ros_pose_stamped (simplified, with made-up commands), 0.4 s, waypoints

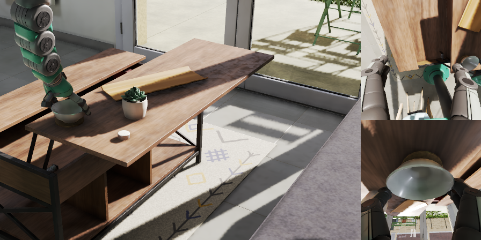R 586 -102 687, 49 10 -87, -21 98 -1, 102, tips 0 -64 146, 12 55 147, -12 57 147. L 756 209 954, 0 0 -100, -20 -98 0, 126, tips 0 75 145, 12 -74 147, -12 -74 147. Camera -512 -1242 1450, 74 48 -46, 55 -83 2
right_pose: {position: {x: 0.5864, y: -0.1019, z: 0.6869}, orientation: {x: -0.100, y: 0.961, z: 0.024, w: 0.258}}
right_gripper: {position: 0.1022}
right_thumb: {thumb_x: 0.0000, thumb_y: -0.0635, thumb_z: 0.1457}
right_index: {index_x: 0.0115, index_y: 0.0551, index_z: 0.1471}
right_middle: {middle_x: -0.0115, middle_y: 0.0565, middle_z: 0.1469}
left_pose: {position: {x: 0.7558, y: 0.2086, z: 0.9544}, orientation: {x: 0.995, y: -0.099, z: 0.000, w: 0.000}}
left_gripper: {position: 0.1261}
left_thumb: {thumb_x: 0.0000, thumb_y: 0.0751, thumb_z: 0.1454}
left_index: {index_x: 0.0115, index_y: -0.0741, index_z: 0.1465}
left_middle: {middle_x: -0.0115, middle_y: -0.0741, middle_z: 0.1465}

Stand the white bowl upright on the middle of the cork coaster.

right_pose: {position: {x: 0.5863, y: -0.1019, z: 0.6906}, orientation: {x: -0.100, y: 0.961, z: 0.024, w: 0.258}}
right_gripper: {position: 0.1065}
right_thumb: {thumb_x: 0.0000, thumb_y: -0.0664, thumb_z: 0.1455}
right_index: {index_x: 0.0115, index_y: 0.0574, index_z: 0.1473}
right_middle: {middle_x: -0.0115, middle_y: 0.0591, middle_z: 0.1470}
left_pose: {position: {x: 0.7557, y: 0.2088, z: 0.9544}, orientation: {x: 0.995, y: -0.099, z: 0.000, w: 0.000}}
